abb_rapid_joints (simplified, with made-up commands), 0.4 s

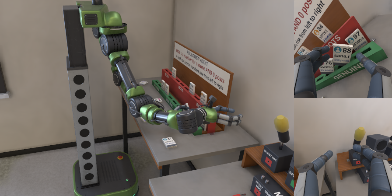R joints 74 43 67 91 -105 23, 480 -790 319, 98 -18 -9, -18 -98 0, 50, tips 0 -34 145, 12 33 147, -12 33 147. L joints -73 38 46 -52 -52 122, 478 -380 94, 99 10 -9, 0 -67 -74, 67, tips 0 43 145, 12 -41 147, -12 -41 147. Torso joints 566. Base. Camera -137 -1562 824, 26 86 -43, 96 -29 1
T_ROB_R: MoveAbsJ [74.3,43.1,66.8,91.3,-104.6,22.6], v10, fine, tool0;
T_ROB_R: g_MoveTo 49.7;
T_ROB_R: Set_thumb [0.0,-34.3,145.5];
T_ROB_R: Set_index [11.5,32.6,146.6];
T_ROB_R: Set_middle [-11.5,32.6,146.7];
T_ROB_L: MoveAbsJ [-73.0,38.5,46.1,-51.9,-52.4,121.8], v10, fine, tool0;
T_ROB_L: g_MoveTo 66.6;
T_ROB_L: Set_thumb [0.0,42.6,145.4];
T_ROB_L: Set_index [11.5,-41.1,146.5];
T_ROB_L: Set_middle [-11.5,-41.2,146.5];
Set_torso [566.0];
Set_base [0.0,0.0,0.0];

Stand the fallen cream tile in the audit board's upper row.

T_ROB_R: g_MoveTo 49.9;
T_ROB_R: Set_thumb [0.0,-34.4,145.8];
T_ROB_R: Set_index [11.5,32.9,146.6];
T_ROB_R: Set_middle [-11.5,32.7,147.2];
T_ROB_L: MoveAbsJ [-70.5,39.6,43.8,-51.6,-49.7,120.9], v80, fine, tool0;
T_ROB_L: Set_thumb [0.0,42.8,145.4];
T_ROB_L: Set_index [11.5,-41.5,146.6];
T_ROB_L: Set_middle [-11.5,-41.6,146.6];
